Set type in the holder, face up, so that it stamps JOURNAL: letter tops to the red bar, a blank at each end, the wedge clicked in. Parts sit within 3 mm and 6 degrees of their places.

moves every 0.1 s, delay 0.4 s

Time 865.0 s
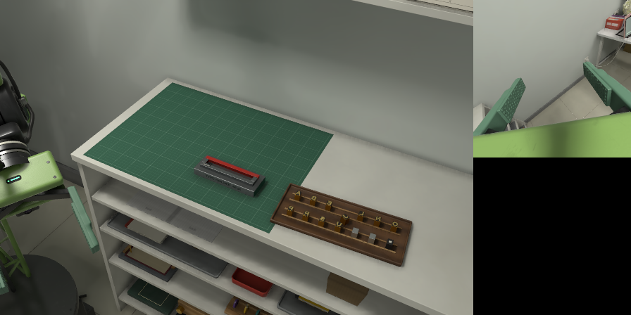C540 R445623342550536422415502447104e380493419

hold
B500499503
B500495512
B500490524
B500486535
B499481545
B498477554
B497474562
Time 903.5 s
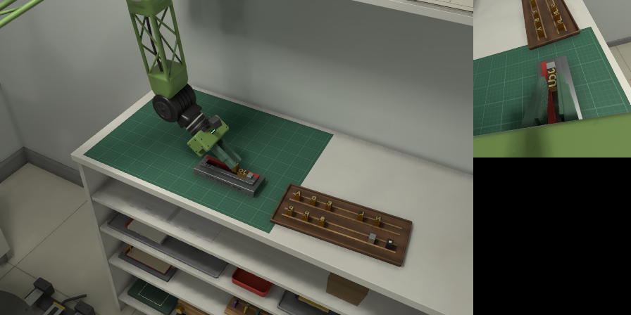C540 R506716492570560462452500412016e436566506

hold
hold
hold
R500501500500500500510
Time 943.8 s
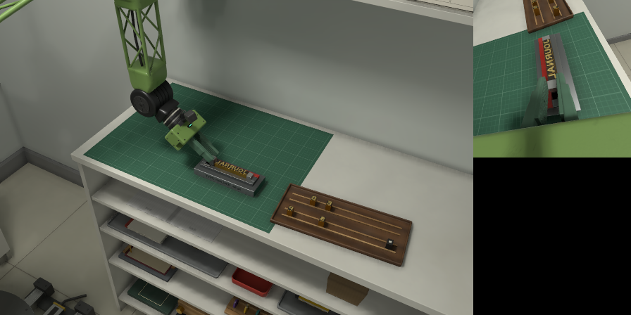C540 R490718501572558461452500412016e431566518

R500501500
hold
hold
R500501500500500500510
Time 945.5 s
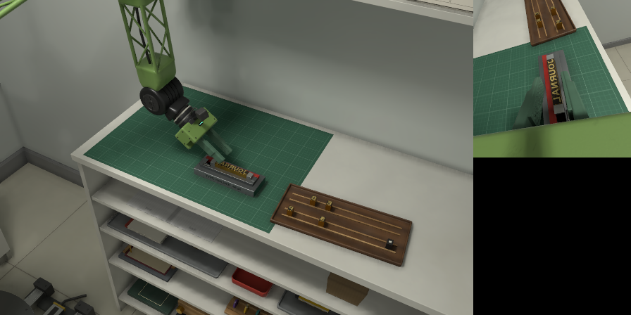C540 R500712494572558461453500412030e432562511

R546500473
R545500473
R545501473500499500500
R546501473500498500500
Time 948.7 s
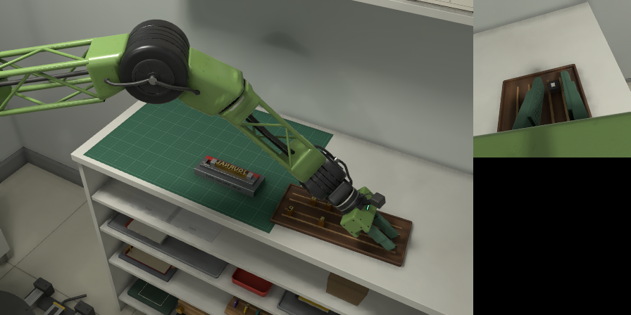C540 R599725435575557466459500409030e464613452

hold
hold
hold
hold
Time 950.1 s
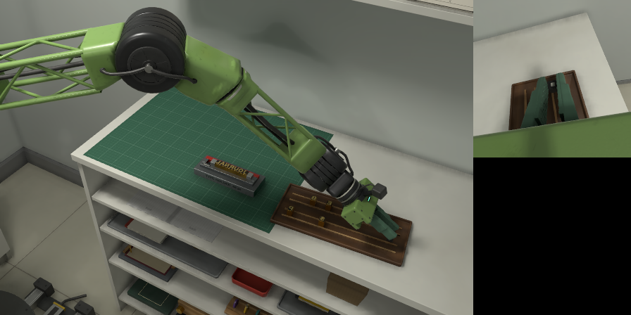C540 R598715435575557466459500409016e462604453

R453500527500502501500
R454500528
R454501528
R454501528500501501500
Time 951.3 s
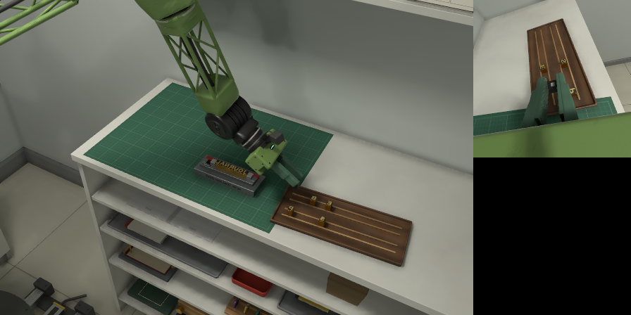C540 R542707469574557464456501410016e445568481

R454501528
R454501527500501500500
R455500527500502500500
R457501527
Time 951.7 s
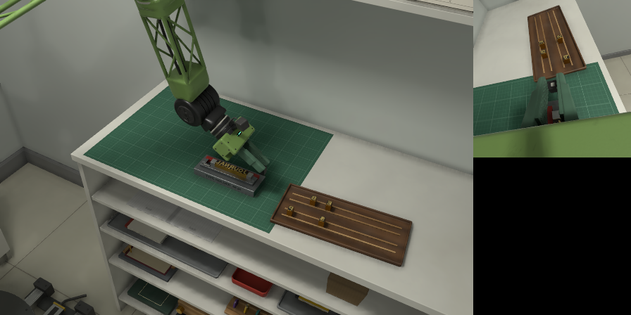C540 R521707482573557463455500411016e439562493

R463504523
R472508517
R483514510
R491517505
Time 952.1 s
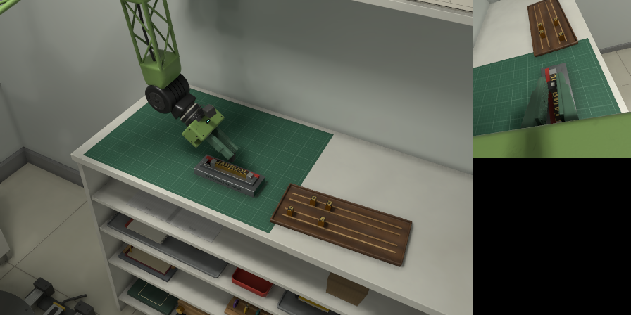C540 R501707494573557462453500412016e431558507

R496512502
hold
hold
hold
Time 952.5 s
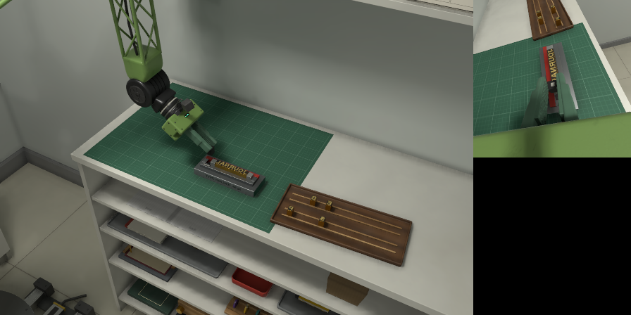C540 R488710502572557461453500412016e427560518

hold
hold
R501505500
R501509500
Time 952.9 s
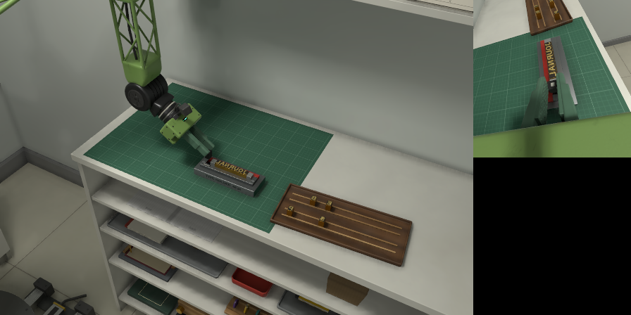C540 R487713502572557461453500412016e428562519

R501510500
R500508500
R500508500
R500508500
R500507500
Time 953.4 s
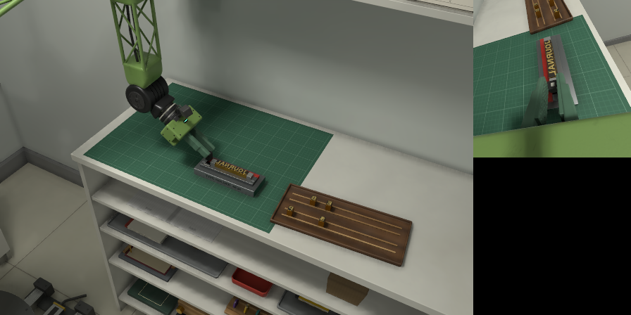C540 R487715502572557461453500412016e429564520

R500507500
R500506500
R500508500
hold
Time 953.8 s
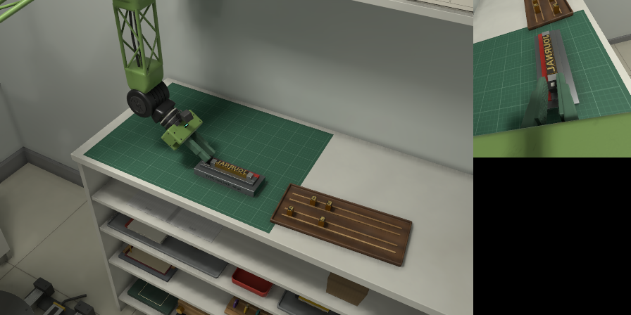C540 R488719502572557461453500412016e430568520

hold
R500505500
R500503500
R500501500
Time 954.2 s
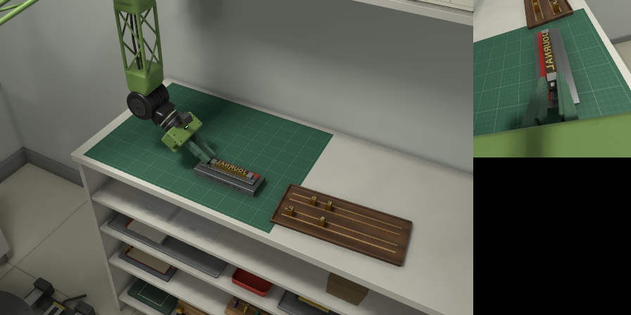C540 R488720502573556461453500412016e431569521

R500499500
hold
hold
hold
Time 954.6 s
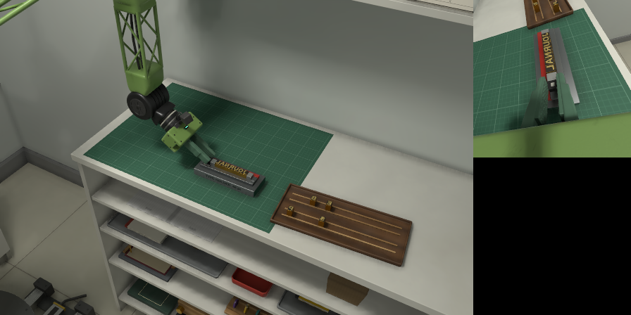C540 R488720502573557461453500412016e431569521

R499500500500501500510
R499500500500501500508
hold
hold
R500499500500499500505
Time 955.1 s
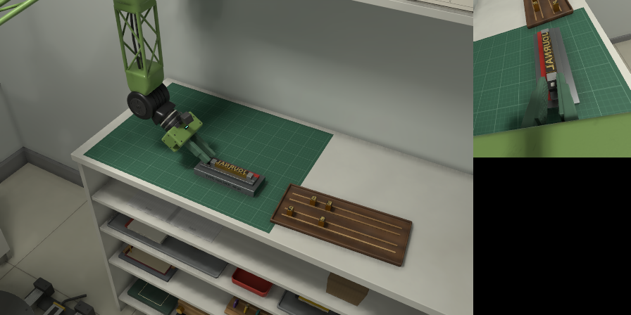C540 R488720502572557461453500412016e431569521

R500491500
R501481500500500500521
R501472499
R503467498500500500540
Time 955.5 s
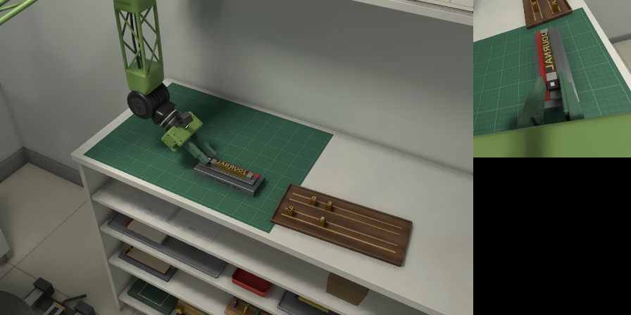C540 R487720502572557461452500412024e431569521

R506464496500500500540
R508465496500500500540
R507472496500500500539
R506481497
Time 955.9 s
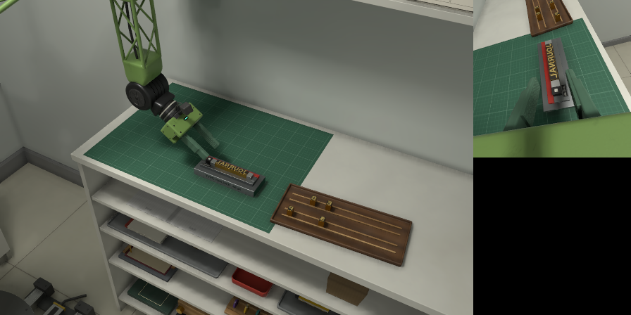C540 R488710502572557461453500412047e428562519

R504491499
R501498500
hold
hold
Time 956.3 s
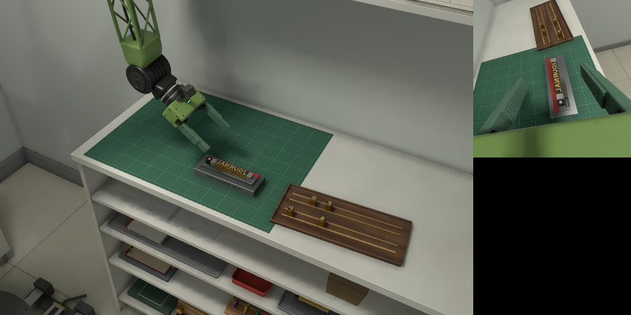C540 R491697500572557461453500412101e422549513

hold
R500500500
hold
hold
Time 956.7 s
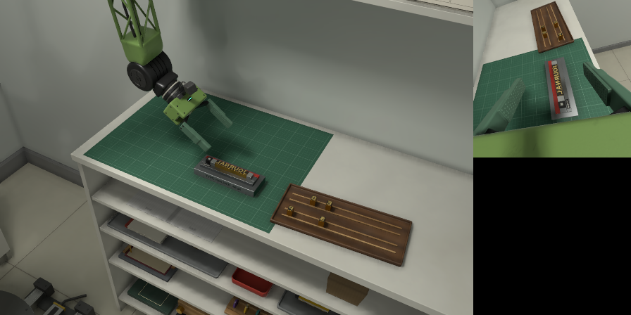C540 R491695500572557461453500412104e421547512

hold
hold
hold
hold
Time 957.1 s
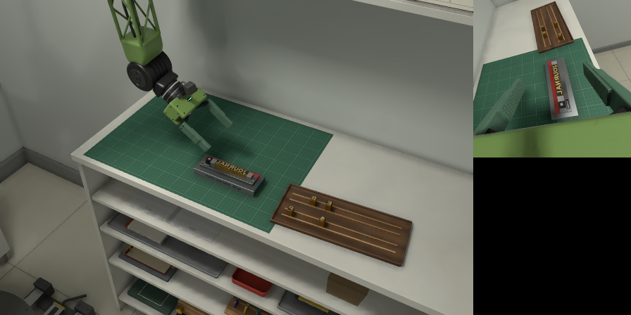C540 R491695500572557461453500412104e421547512

done
